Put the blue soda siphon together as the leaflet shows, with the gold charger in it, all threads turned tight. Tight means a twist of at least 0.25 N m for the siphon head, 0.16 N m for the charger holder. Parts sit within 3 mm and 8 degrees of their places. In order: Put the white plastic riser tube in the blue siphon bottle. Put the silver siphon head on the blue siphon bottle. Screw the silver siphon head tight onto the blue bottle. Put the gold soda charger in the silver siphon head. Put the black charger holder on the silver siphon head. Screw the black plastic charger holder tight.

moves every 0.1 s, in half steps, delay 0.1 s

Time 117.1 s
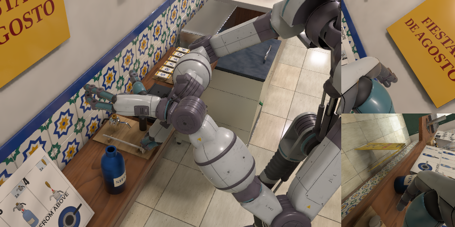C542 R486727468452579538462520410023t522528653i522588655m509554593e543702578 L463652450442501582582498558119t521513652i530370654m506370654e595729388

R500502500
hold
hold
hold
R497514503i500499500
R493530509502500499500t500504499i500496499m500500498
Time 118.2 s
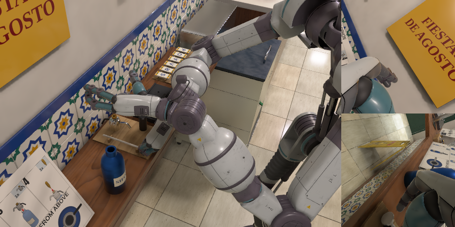C542 R483740472452579539463522410021t522529653i523587655m509554592e547704582 L463652450442501582582498558119t521513652i530370654m506370654e595729388

R497540503501498498500
R499522502
Rt500499500
hold
Rt500502500i500499500
Rt500505500i500496500
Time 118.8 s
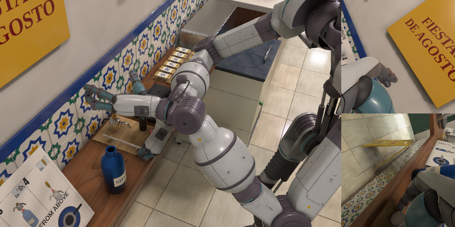C542 R482747473453579539464522410020t521531653i523587654m509554593e549706583 L463652450442501582582498558119t521513652i530370654m506370654e595729388

hold
Rt500504500i500501500
Rt500501500i500498500
Rt501504499i501494499m500500498
Rt501508498i501490498m500499496
Rt501511497i502488497
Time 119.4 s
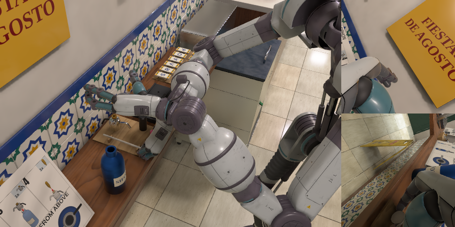C542 R482747473453579538464522410015t521534653i523586655m509554592e549706583 L463652450442501582582498558119t521513652i530370654m506370654e595729388

R500498500m500500496
R500488500t501511497i502487497m500500496
R500478500m500500496
R501468498i501489498m500500496
R501466498
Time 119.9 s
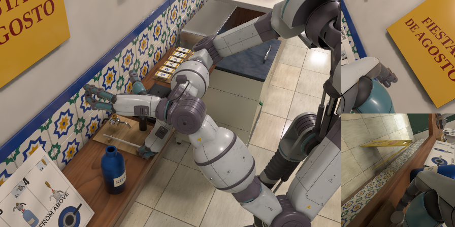C542 R482745473453579538464522410012t522536653i523584654m509554586e548705583 L463652450442501582582498558119t521513652i530370654m506370654e595729388

R500466500m500500496
R500474500
R498486499
Rm500501498
R500498500
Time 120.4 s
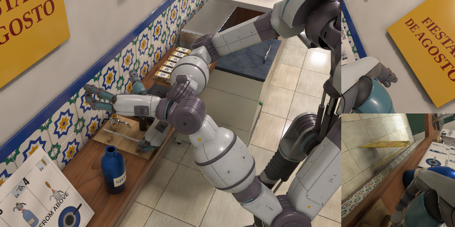C542 R482737473453579538464522409012t522537653i523584655m509554580e546703583 L463652450442501582582498558119t521513652i530370654m506370654e595729388

hold
hold
hold
R498488491493504496500 L505514489500496500500
R497472481484506491500 L511532476498492499500
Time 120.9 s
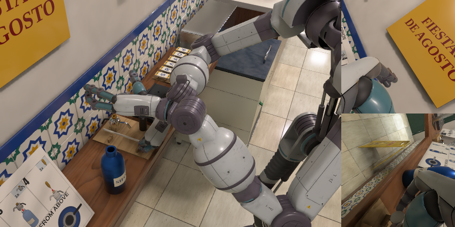C542 R482737473453579538464522410012t522537653i523584655m509555579e546703583 L463652450442501582582498558119t521513652i530370654m506370654e595729388

R492450469473508484500 L519556462499486498500
R482432462463512477500 L525572449499482498500
R469422462460514472500 L525586447497480495500e582540517
R459420468461514470500 L525590449497480495500e582536519
R452418472461516468500 L524592453497482495500
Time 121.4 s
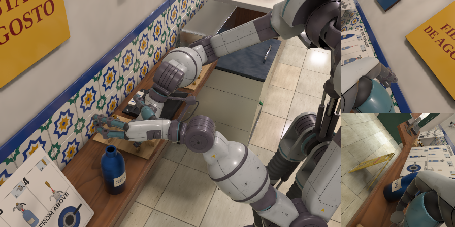C542 R478720462474595516456503410012t522537653i523584655m509555579e543702578 L468670437431505572572498570119t521514652i530370654m506370654e611737391

R449418473461516468500 L523596455497482495500
R447414475461516468500 L524596459495482495500
R446416476464516467500 L525598463495482495500e575526544
R448414477464516465500 L523600469495484495500e570522545
R451416476467518464500 L520602474493486494500e565518543
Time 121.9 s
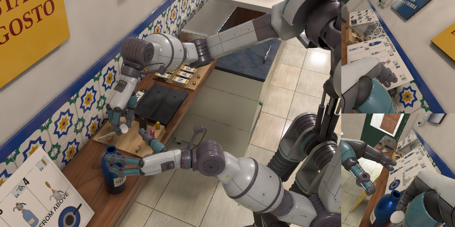C542 R466697453506598482442489420012t522537653i523584655m509555579e536699568 L475696425420511559559497581119t521514652i530370654m506370654e632745400

R456414473469518464500 L518602482491486493500e556510522
R463416471469520464500e477480458 L518596488493488494500e549506518
R471418469469520464500 L514578496495492495500e536504512
R480416467469520464500 L508552500495496496500e521500500
R489418466471522465500 L504526501e508498492
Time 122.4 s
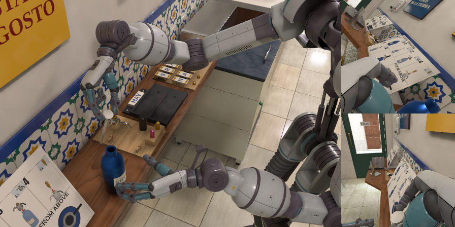C542 R457675445531583454426490433012t522537653i523584655m509555579e529693555 L479719421416518551551499586119t521514652i530370654m506370654e647748407

R498426462474522468500 Le502498494
R503444468480518474500
R504460478486512484500 L500500500
R503480488492506492500
L500500500
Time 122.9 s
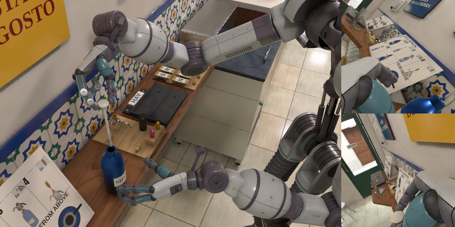C542 R457656435541560432415500448012t522537653i523584655m509555579e528693546 L479723421415519550551500586119t521514652i530370654m506370654e648748406

hold
hold
hold
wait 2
L500502500
hold
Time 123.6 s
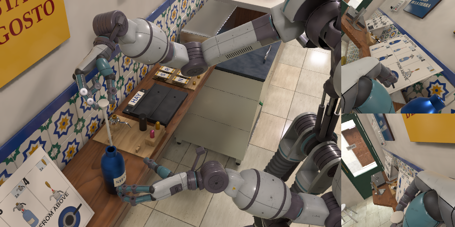C542 R457656435541560431414500448012t522537653i523584655m509555579e528693546 L479723421415519550551500586119t521514652i530370654m506370654e648748406

hold
hold
R505504505495500503500 L487502511t500497501i500503501m500503500
R507514510492500506500 L473506521t500494501i500507501m500507500e471500506
R504538509493500504500 L458510532t500491501i500509501m500510500e456498500
R499556502 L448514535498498499500i500509500m500511500e447496497
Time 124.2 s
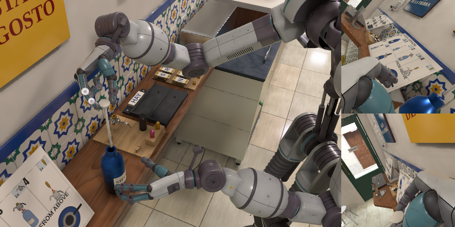C542 R458657436540559430414497448012t522537653i523584655m509555579e530696547 L477724423415519550551500586116t522510653i530375655m506373654e645748407

R501578498 L442516536t500495500i500504500m500505500e442496500
R501586498 L445514532t500495500i500503500m500504500e442494498
R500590500 L455510527i500501500m500501500e450492492
R500588500 L465506521t500499500i500500499m500501500e463494498
R502590501 L482504512t500497500i500503500m500504500e479496502
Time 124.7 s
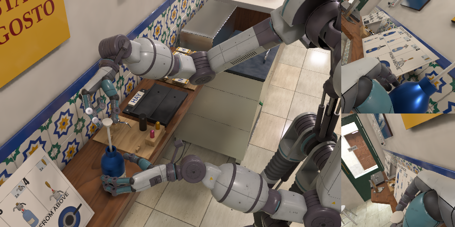C542 R458677436540558429414495448012t522537653i523584655m509555579e538706549 L462727432415520549550501587096t522500653i530383655m506384654e630746406

R502588501 L495502503t500495500i500505500m500505500e495500503
R502572501 Li500506500m500505500
R501554498 Lt500495500i500505500m500505500
R500528500 Lt500495500i500505500m500505500
Li500505500m500505500
